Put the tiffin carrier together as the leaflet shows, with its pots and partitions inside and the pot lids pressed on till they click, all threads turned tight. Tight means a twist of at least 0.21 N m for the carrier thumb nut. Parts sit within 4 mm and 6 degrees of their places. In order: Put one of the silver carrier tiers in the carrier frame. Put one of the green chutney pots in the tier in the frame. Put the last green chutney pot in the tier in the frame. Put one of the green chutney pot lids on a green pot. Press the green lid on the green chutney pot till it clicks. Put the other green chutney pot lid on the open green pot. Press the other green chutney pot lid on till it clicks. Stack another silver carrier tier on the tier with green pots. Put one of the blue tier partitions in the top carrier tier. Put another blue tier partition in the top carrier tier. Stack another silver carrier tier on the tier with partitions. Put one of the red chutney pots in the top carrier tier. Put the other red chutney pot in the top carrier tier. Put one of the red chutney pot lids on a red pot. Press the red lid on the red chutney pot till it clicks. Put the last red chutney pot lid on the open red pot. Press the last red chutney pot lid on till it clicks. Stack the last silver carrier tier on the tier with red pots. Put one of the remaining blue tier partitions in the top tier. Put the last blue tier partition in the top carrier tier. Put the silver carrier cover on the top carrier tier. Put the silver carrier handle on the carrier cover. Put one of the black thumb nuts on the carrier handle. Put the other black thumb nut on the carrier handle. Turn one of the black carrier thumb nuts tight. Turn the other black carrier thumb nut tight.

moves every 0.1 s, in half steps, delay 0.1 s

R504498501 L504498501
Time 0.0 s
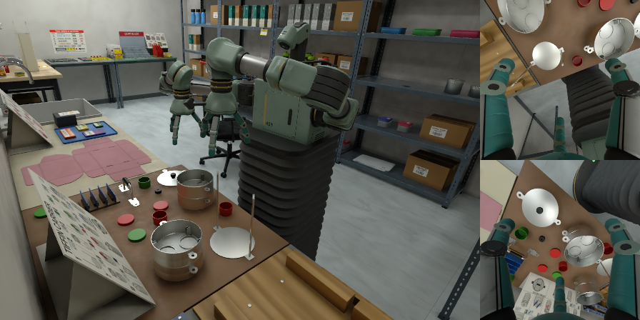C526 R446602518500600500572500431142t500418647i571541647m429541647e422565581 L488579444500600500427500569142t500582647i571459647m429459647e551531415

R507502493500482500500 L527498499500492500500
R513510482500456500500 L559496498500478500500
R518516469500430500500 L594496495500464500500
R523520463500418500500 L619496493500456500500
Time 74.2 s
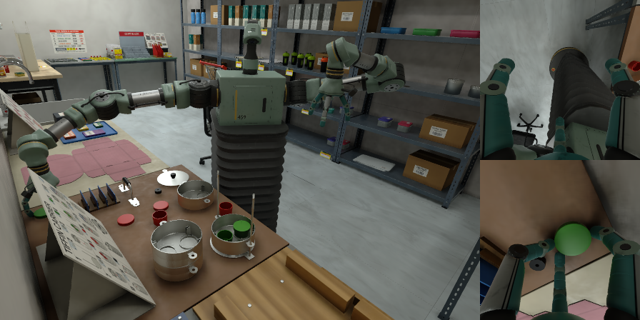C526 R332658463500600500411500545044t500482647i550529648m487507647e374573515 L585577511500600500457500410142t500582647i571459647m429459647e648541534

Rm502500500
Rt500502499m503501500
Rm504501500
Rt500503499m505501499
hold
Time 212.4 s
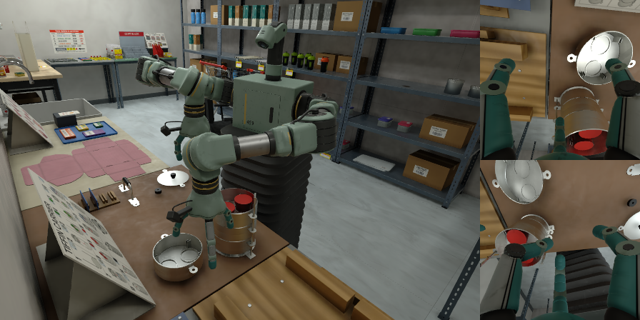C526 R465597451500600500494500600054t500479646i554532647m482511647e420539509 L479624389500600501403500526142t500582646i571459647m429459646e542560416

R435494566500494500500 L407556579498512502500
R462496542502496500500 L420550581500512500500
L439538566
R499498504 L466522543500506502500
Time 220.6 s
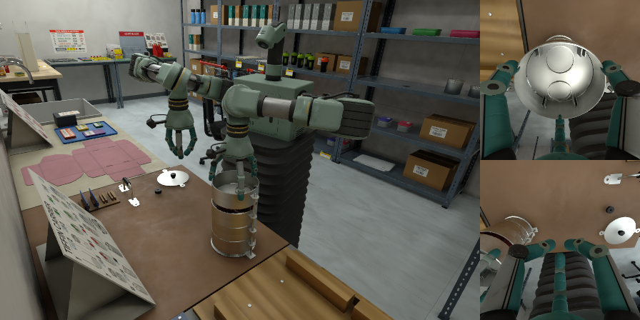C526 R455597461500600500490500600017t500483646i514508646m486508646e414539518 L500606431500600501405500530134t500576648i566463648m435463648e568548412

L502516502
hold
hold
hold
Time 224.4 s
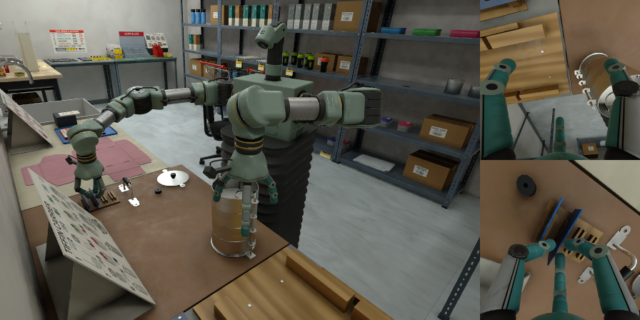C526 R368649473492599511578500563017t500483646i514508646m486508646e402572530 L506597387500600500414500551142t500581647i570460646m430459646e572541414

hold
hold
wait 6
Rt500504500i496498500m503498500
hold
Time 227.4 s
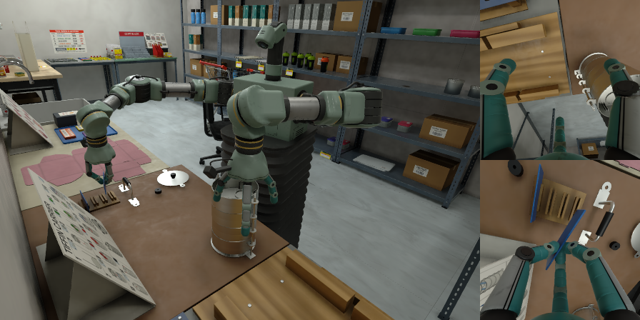C526 R388627467494599510593501538000t500491646i505504646m494504646e402559531 L506596387500600500414500551142t500581647i570460646m430459646e572541414

R629444462498542498500
R629444462498542498500
R631444462498542498500
R629442462498542498500
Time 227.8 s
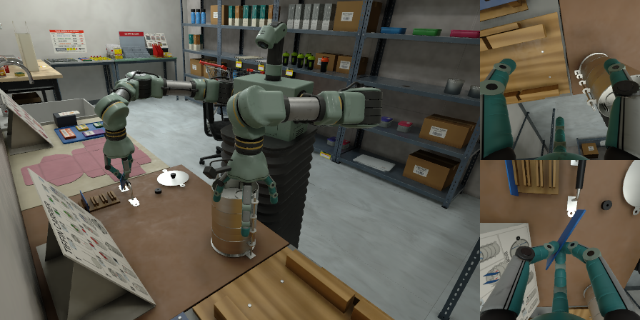C526 R409618461497599510599501515000t500491646i505504646m494504646e406555524 L506596387500600500414500551142t500581647i570460646m430459646e572541414

R629442462498542498500
R629444462500542498500
R629444462500542498500
R628444464500542498500
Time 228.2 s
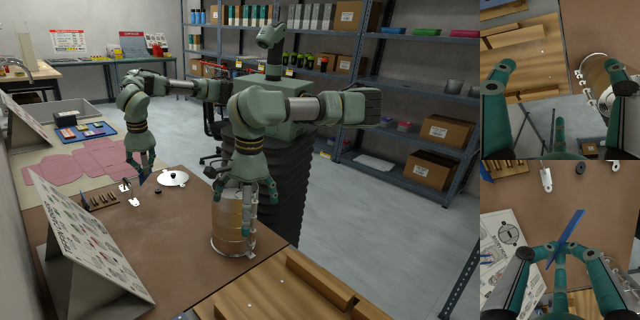C526 R430609454500600510600500492000t500491646i505504646m494504646e412551515 L506596387500600500414500551142t500581647i570460646m430459646e572541414

R628444464500542498500
R626444464500542498500e560490427
R626444464500542498500
R627444462500542498500
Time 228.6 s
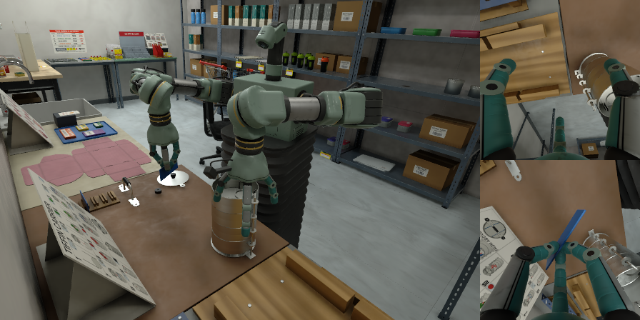C526 R451601447503599510595500468000t500491646i505504646m494504646e421549504 L507596387500600500414500551142t500581647i570460646m430459646e572541414

R628444464502542498500
R627444462502542498500
R628450464502542498500
R631462462502542498500
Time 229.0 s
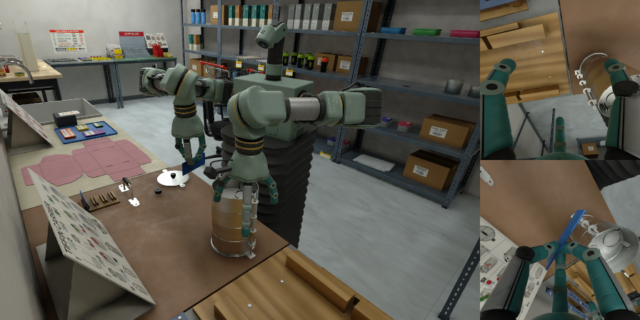C526 R472592441506599510585500447000t500491646i505504646m494504646e434545493 L507597386500600500414500551142t500581647i570460646m430459646e572541414

R617492468502540498500
R594530474502538498500
R560550484500530498500
R530540493
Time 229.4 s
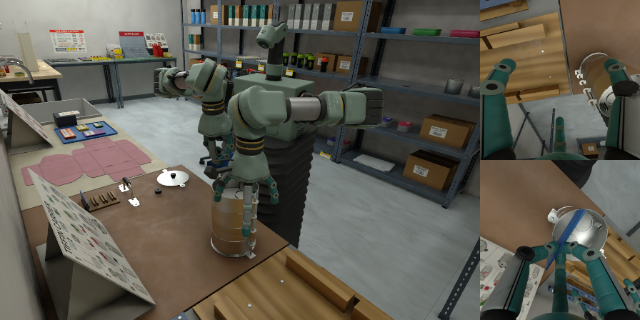C526 R490592435509599510571501429000t500491646i505504646m494504646e445549485 L507596386500600500414500551142t500581647i570460646m430459646e572541414

hold
hold
hold
hold
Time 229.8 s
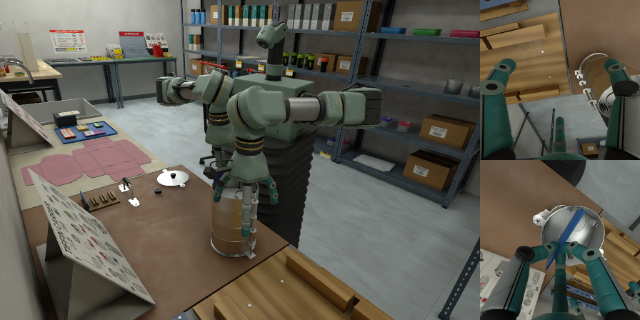C526 R493596434510599509567500425000t500491646i505504646m494504646e445551484 L506597387500600500414500551142t500581647i570460646m430459646e572541414

hold
hold
R497500504
R495500505
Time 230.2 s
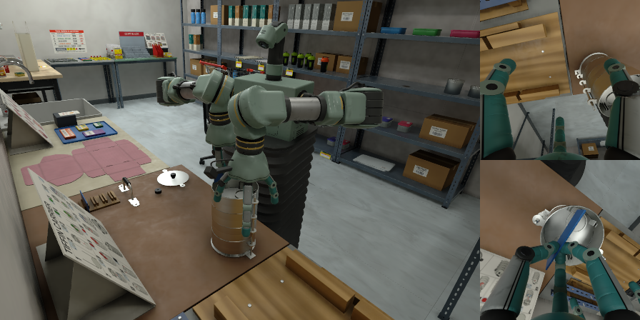C526 R493595434510599509567500426000t500491646i505504646m494504646e445551484 L507596386500600500414500551142t500581647i570460646m430459646e572541414

hold
hold
hold
hold
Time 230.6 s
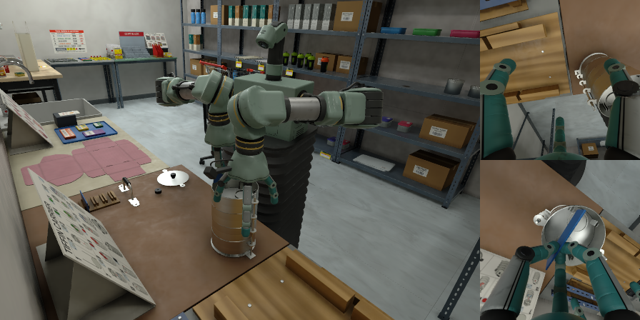C526 R492596434510599509567500426000t500491646i505504646m494504646e445551484 L507597387500600500414500551142t500581647i570460646m430459646e572541414

R500510502504498501500
R500522502508496501500
R500534502508496501500
R500536502
R499536504
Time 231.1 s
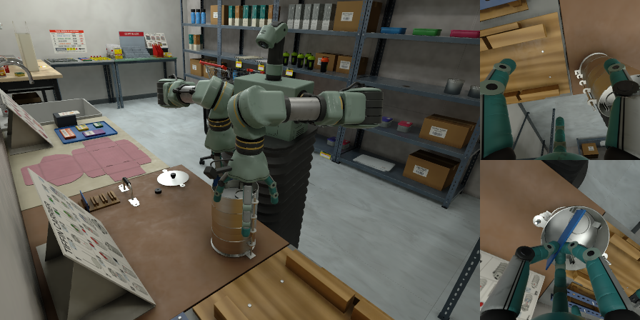C526 R492600434509599513568503427000t500491646i505504646m494504646e446553483 L507597386500600500414500551142t500581647i570460646m430459646e572541414

R499532504
R499522506
hold
hold
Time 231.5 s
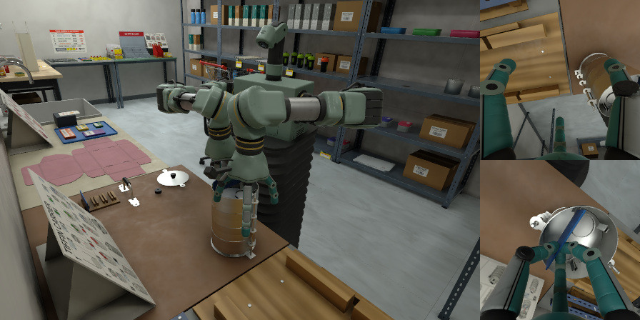C526 R492605434509599513568503427000t500491646i505504646m494504646e446557483 L507597386500600500414500551142t500581647i570460646m430459646e572541414

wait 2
R499508504
R499520504
R499532504
R499534504
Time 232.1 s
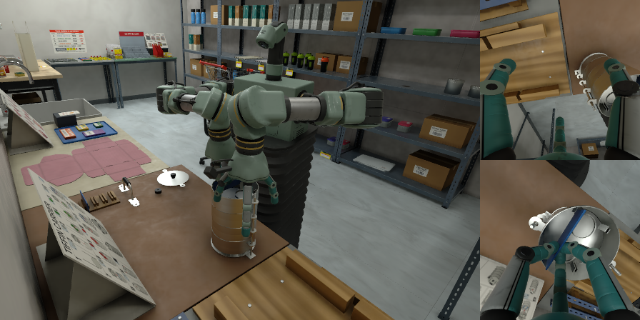C526 R492607434509599513568503427000t500491646i505504646m494504646e445559483 L507596386500600500414500551142t500581647i570460646m430459646e572541414

R499524504
hold
hold
hold
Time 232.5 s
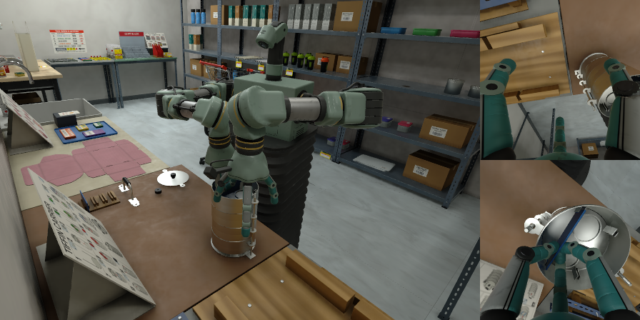C526 R492611434509599513568503427000t500491646i505504646m494504646e445561483 L507596386500600500414500551142t500581647i570460646m430459646e572541414

R499502504
R500504502
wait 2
R499504504
hold
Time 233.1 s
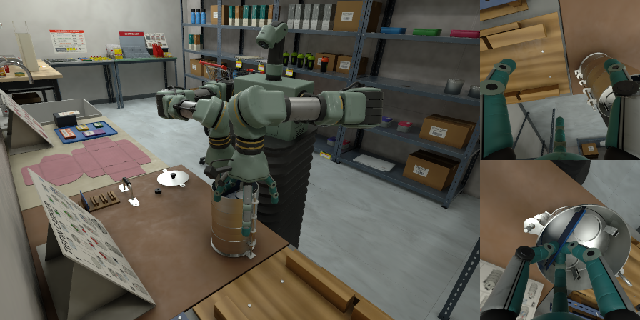C526 R492611434509599513568503427000t500491646i505504646m494504646e445561483 L507596387500600500414500551142t500581647i570460646m430459646e572541414

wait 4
R499502504t500508496i491494494m509494494
R499500504t500500499i499500500m501500500
Rt500498500i501501500m499501500
R499496504t500498500i502501500m498501500
R499472504500498500500t500497500i503501500m497501500
R497442506500492500500t500495500i506503500m494503500
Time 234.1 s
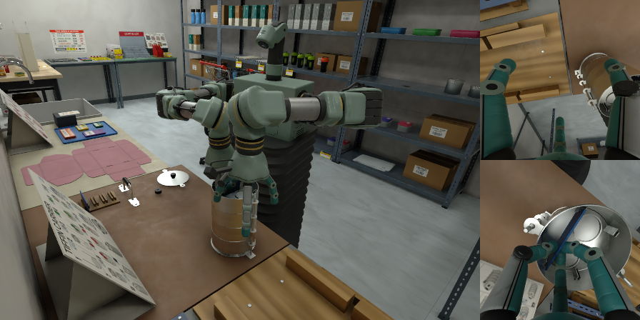C526 R492611434509599513568503427005t500487647i508506646m492506646e445561483 L507597386500600500414500551142t500581647i570460646m430459646e572541414

R483412517496480499500t500495500i506502500e492444513
R464404532494466499500t500498500m495502500
R434428553492458499500
R410466569492452497500
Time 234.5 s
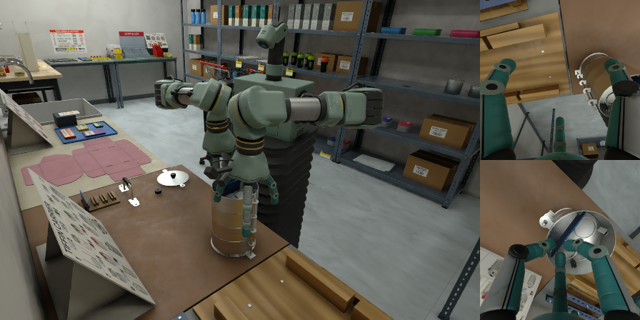C526 R487597437507599512578501438016t500484646i513508646m486508646e441551486 L507596386500600500414500551142t500581647i570460646m430459646e572541414

R396506579492452497500
R392530580492452497500i501500500
R395542579492452499500
R396544579492452499500
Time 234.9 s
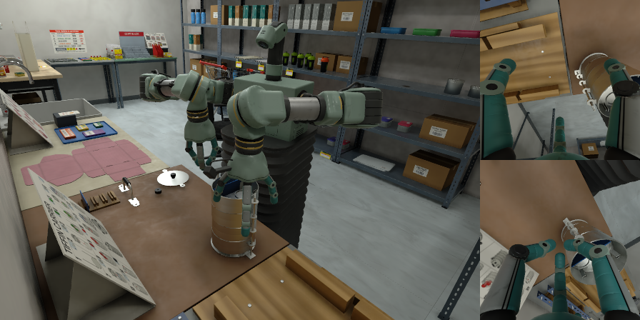C526 R470600449506599509592497461016t500484647i514508646m486508647e424552500 L506596387500600500414500551142t500581647i570460646m430459646e572541414

R398546579494452501500
R396546581494452501500
R396546579494452501500
R395546579494450501500
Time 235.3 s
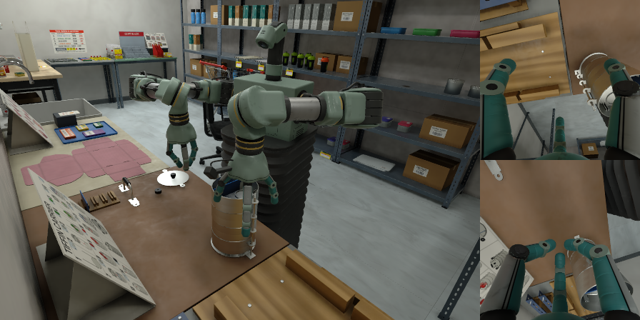C526 R453608462504600506599496488017t500484647i514508646m486508647e410556516 L507596387500600500414500551142t500581647i570460646m430459646e572541414

R396546579494450501500
R396546579496452501500
R397548577496452501500
R399552575496452501500
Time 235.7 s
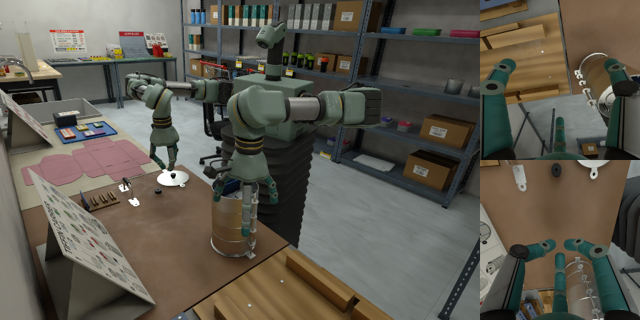C526 R436616474503600504599497515017t500484647i514508646m486508647e401559534 L506596387500600500414500551142t500581647i570460646m430459646e572541414

R406562573493452503500
R415574566493452503500
R434588551495454503500
R455592537497458504500
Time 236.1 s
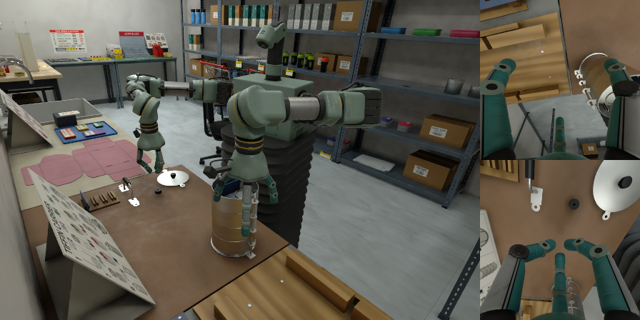C526 R421628485501600501591499541017t500484647i514508646m486508647e397564551 L506596387500600500414500551142t500581647i570460646m430459646e572541414

R476568520497472504500
R490536508498484502500
hold
hold
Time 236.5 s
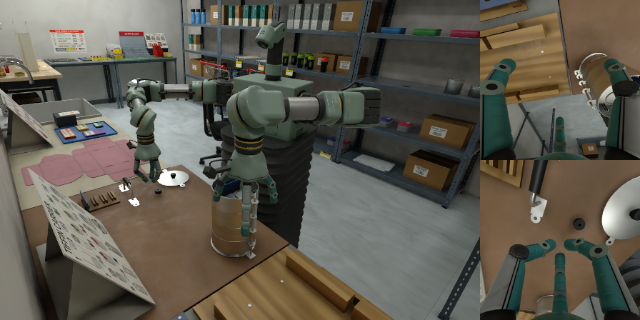C526 R418637487500600500585500553017t500484647i514508646m486508647e396568554 L506596387500600500414500551142t500581647i570460646m430459646e572541414

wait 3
R504496501
hold
R504496499
hold
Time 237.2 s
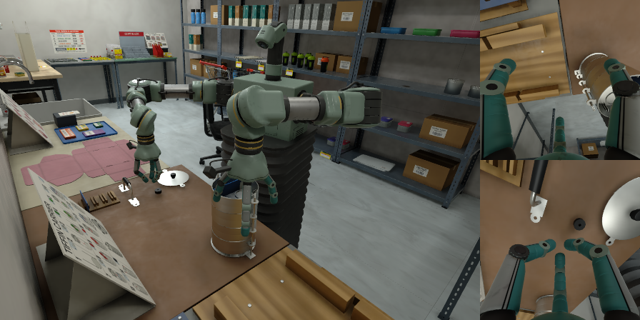C526 R418636487500600500585500553017t500484647i514508646m486508646e396568554 L506596387500600500414500551142t500581647i570460646m430459646e572541414

hold
hold
B500501501
B502506510
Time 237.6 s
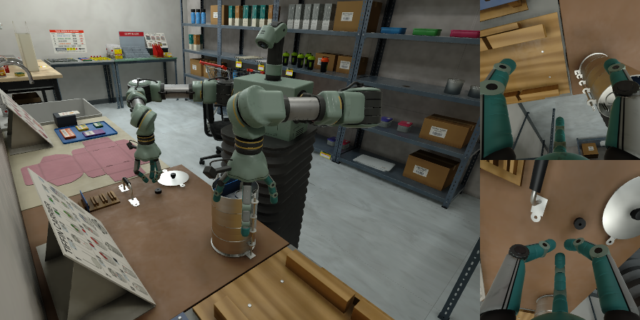C526 R418636487500600500585500553017t500484647i514508646m486508647e396568553 L506596387500600500414500551142t500581647i570460646m430459646e572541414

B505516527
B508527546
B510536559
B511541566
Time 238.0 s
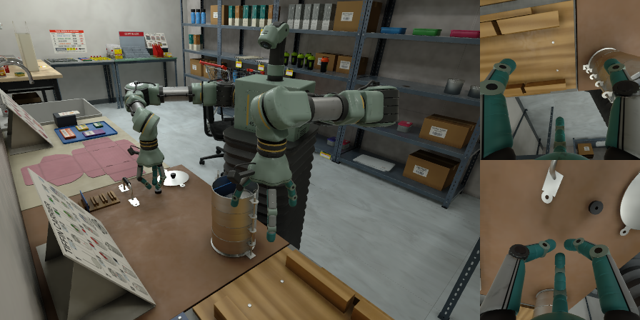C526 R430637468501600500579500562017t500484647i514508646m486508646e402568530 L528596377501600500409501541142t500581647i570460646m430459646e592541411

B510541566
B509535557
L493490515498500500500 B507525541
R491498515 B504512522
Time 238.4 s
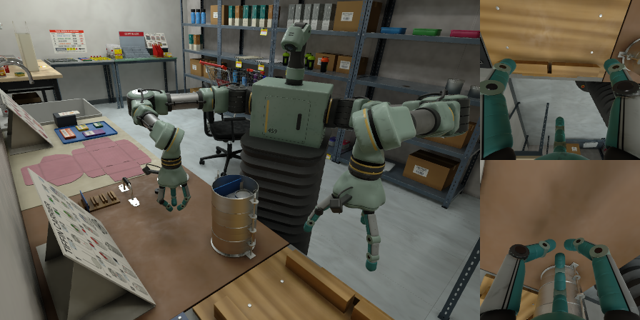C526 R455636439499600500568500573017t500484647i514508646m486508647e414568499 L566597366499600501404499526142t500581647i570460646m430459646e621541410

hold
hold
L495498503
hold
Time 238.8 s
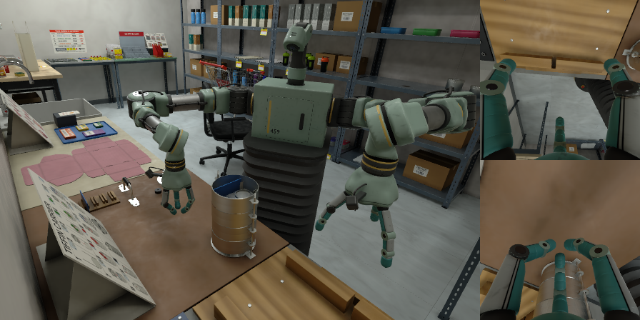C526 R454637440501600500567500574017t500484647i514508646m486508647e415568497 L565596367500600500403501525142t500581647i570460646m430459646e622541410

hold
hold
hold
hold
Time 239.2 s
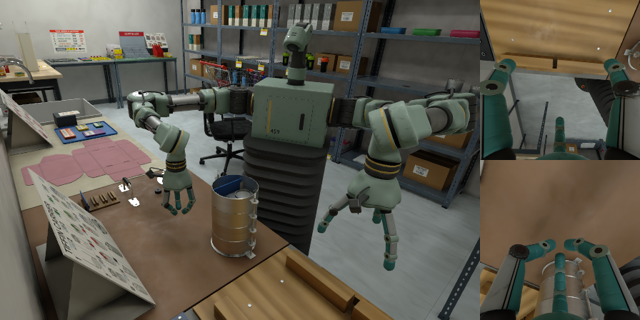C526 R456636438500600500567500574017t500484647i514508646m486508647e415568497 L568597366500600500403500525142t500581647i570460646m430459646e623541410

hold
hold
hold
hold
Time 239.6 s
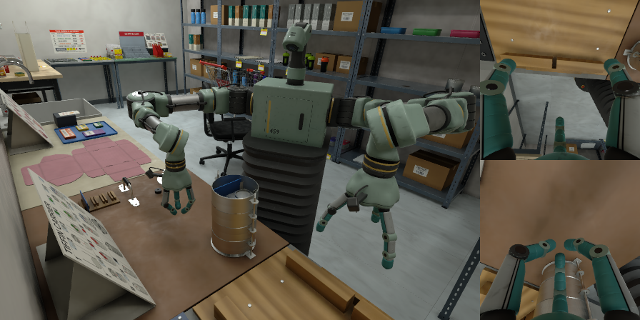C526 R455636439500600500567500574017t500484647i514508646m486508647e415568497 L567596367500600500403500525142t500581647i570460646m430459646e623541410

R469498513502502502500
R435498523
R398498537504506503500
R381498542504506503500
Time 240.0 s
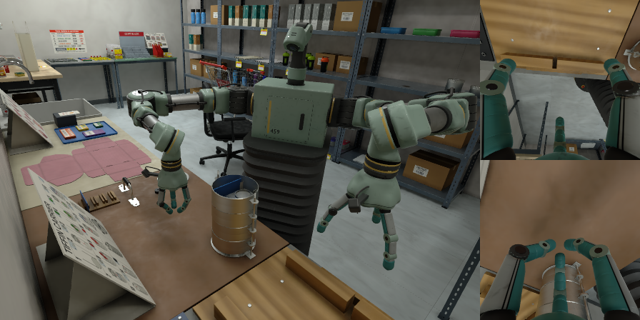C526 R447637441499600501568500573017t500484647i514508646m486508647e413568502 L567597366500600500403500525142t500581647i570460646m430459646e623541410

R372500544504506503500
R368500543503506505500
R370500544505506505500
R370498544505506505500
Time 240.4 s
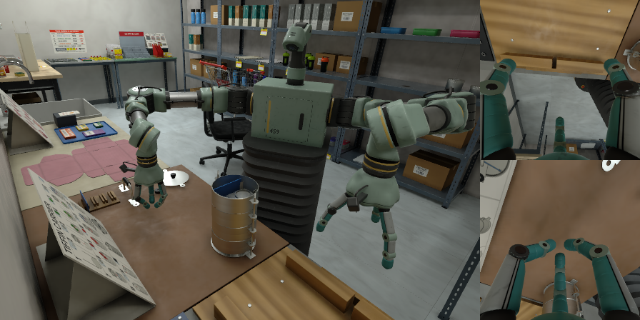C526 R426637448498600503571499571017t500484647i514508646m486508647e410567514 L567596367500600500403500525142t500581647i570460646m430459646e623541410

R370500544505506505500
R370500544503506505500
R370500544503506507500
R370498544503506507500
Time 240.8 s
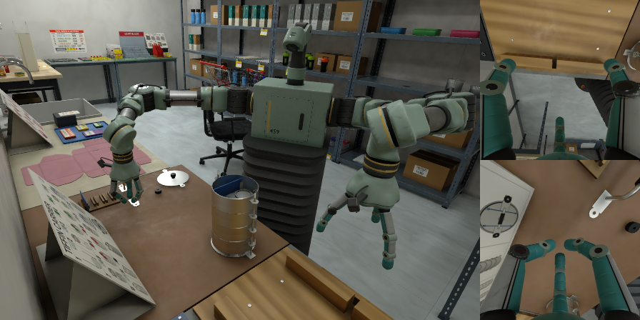C526 R404637455496600506573499568017t500484647i514508646m486508647e409567522 L567596367500600500403500525142t500581647i570460646m430459646e623541410

R372498544505506507500
R372498544505506505500
R372498544505506505500
R373498542503506505500
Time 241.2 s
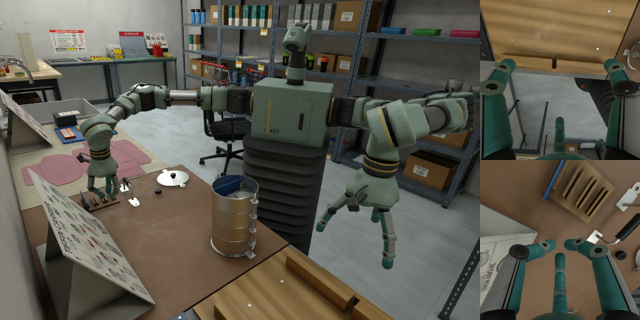C526 R383638462494599509575499566017t500484647i514508646m486508647e409567524 L567596367500600500403500525142t500581647i570460646m430459646e623541410

R381498542503506507500
R394498536503506507500
R430498526
R465496514
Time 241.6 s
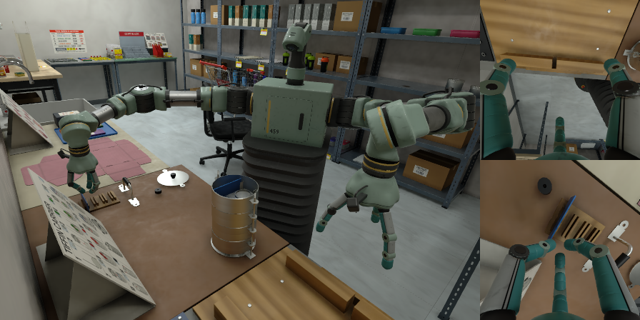C526 R364638468492599511578500563017t500484647i514508646m486508647e409568520 L567596367500600500403500525142t500581647i570460646m430459646e623541410

hold
hold
hold
hold
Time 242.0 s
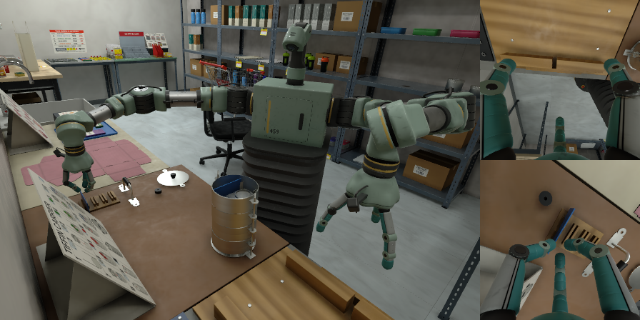C526 R363638469491599511578500563017t500484647i514508646m486508647e409568519 L567596367500600500403500525142t500581647i570460646m430459646e623541410

hold
hold
R504496501
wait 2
R504514501
R502534498
R502550500
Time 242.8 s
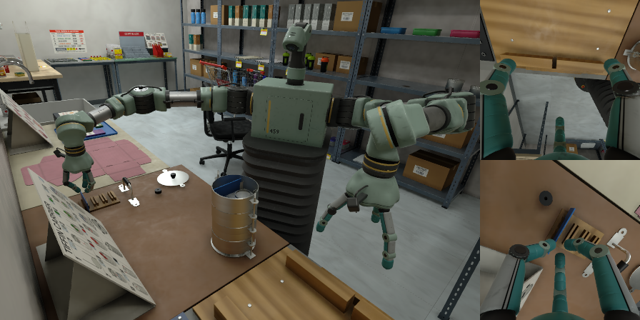C526 R363640469491599511578500563017t500484647i514508646m486508647e409569519 L567596367500600500403500525142t500581647i570460646m430459646e623541410

R502554500
R504546501
R504536501
hold
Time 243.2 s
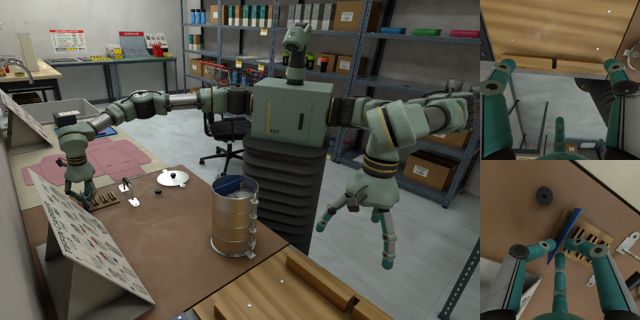C526 R363649468491599511578500563017t500484647i514508646m486508647e410573517 L567596367500600500403500525142t500581647i570460646m430459646e623541410

R504506503
hold
hold
Rt500505500i496498500m504498500
hold
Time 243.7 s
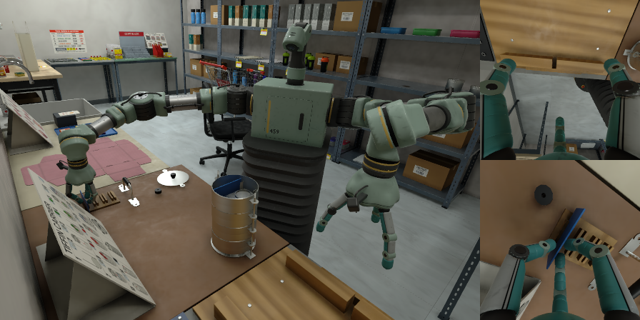C526 R363650468491599511578500563016t500484647i514508646m486508647e410573517 L567596367500600500403500525142t500581647i570460646m430459646e623541410

Rt500505500m504498500
Rt500505500i496498500m504497500
Rt500505500i496498500m504497500
Rt500499500i501500500m505497500
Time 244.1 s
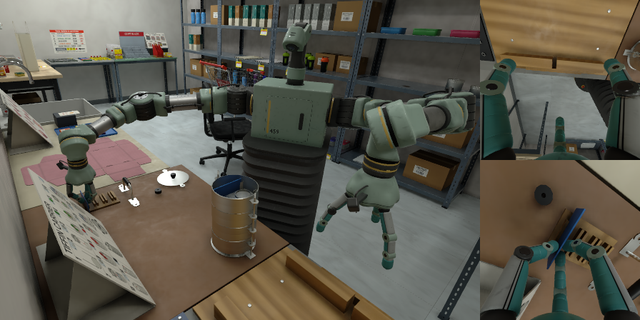C526 R363650468491599511578500563007t500490647i510506647m490506647e410573517 L567596367500600500403500525142t500581647i570460646m430459646e623541410

Rt500499499i501500500m506496499
Rt500503498i498498499m503498498
Rt500511496i490494496m507495495
Rt500517492i484491490m513492490
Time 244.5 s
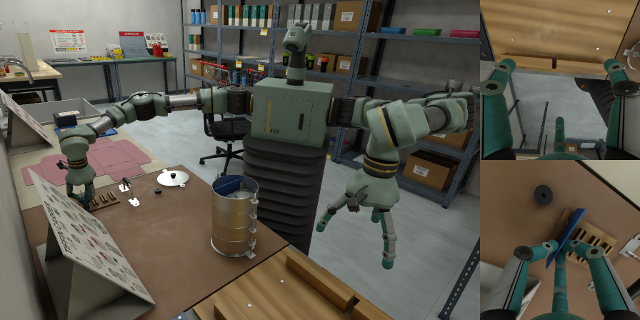C526 R363650468491599511578500563004t500489647i510506647m493505647e410573517 L567596367500600500403500525142t500581647i570460646m430459646e623541410

Rt500518490i482489487m517488487
Ri484488488
R504484503t500516491i485488489m515487488
R504460503e497478491
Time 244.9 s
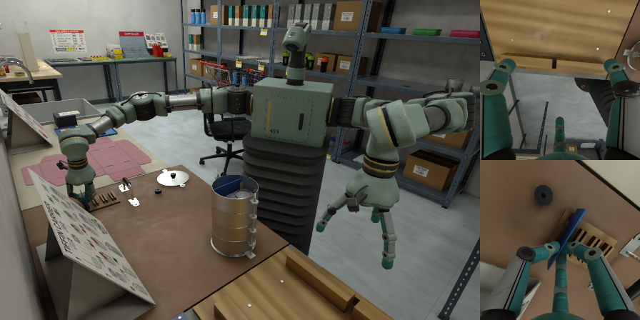C526 R363650468491599511578500563000t500492646i506505645m495505646e410573517 L567596367500600500403500525142t500581647i570460646m430459646e623541410

R517430497500492500500i486488489
R543406489500480498500
R577400481498468498500
R606408474499462496500i484489488m517488487
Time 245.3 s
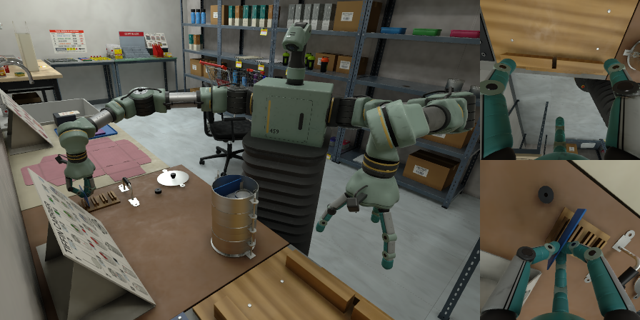C526 R366640467491599510574500567000t500492646i506505645m495505646e409566521 L567596367500600500403500525142t500581647i570460646m430459646e623541410

R623424469499460496500
R634436465501460496500
R639444464500460498500
R640446464498460498500
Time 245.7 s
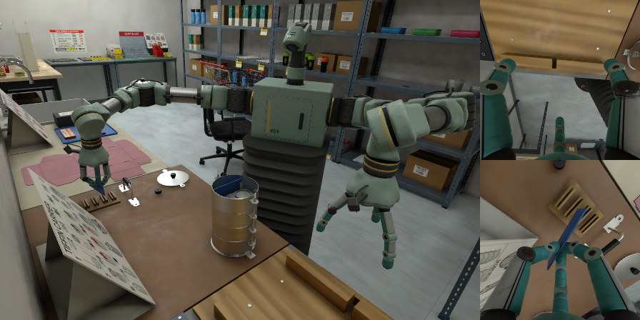C526 R385628462491599507557499582000t500492646i506505645m495505646e409562526 L567596367500600500403500525142t500581647i570460646m430459646e623541410

R640448464498458498500
R640446464499458496500
R640448464501458496500
R639446462500458498500
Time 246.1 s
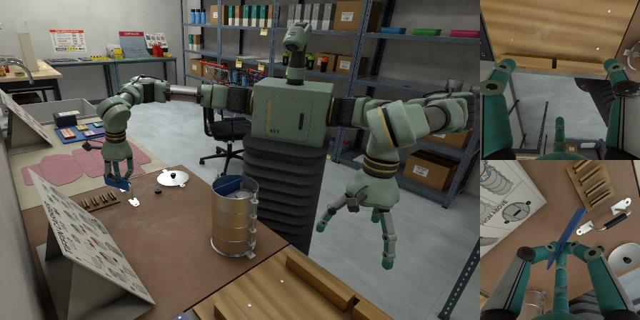C526 R407619456490599504536500593000t500492646i506505645m495505646e409558523 L567596367500600500403500525142t500581647i570460646m430459646e623541410

R639448462498460498500
R639448462498460498500e516464432
R640448464498460498500e522460425
R640448464500458500500
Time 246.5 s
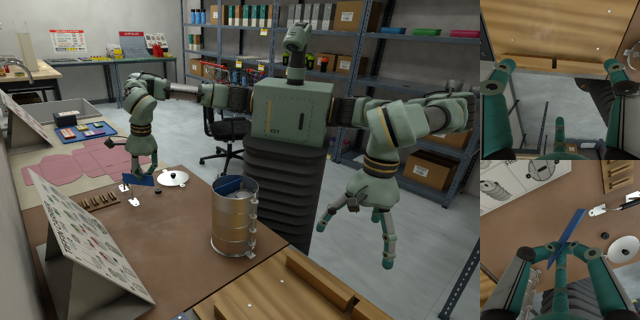C526 R430612449490600501514500599000t500492646i506505645m495505646e412553513 L567596366500600500403500525142t500581647i570460646m430459646e623541410

R640446464500458500500
R639448464500458500500
R639448464498460500500
R639448464498460500500
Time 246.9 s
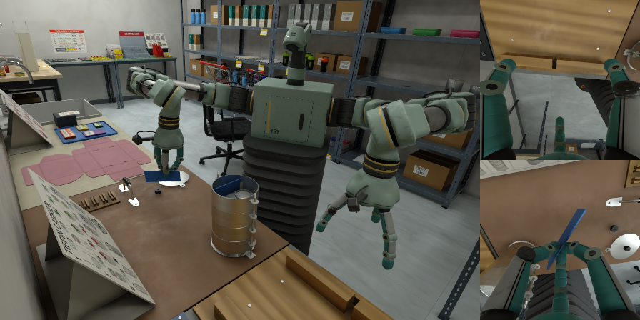C526 R452603443490599499490500600000t500492646i506505645m495505646e418546498 L567596367500600500403500525142t500581647i570460646m430459646e623541410

R639448464498460500500
R639448464500458500500
R639448464500458502500
R639448464500458502500
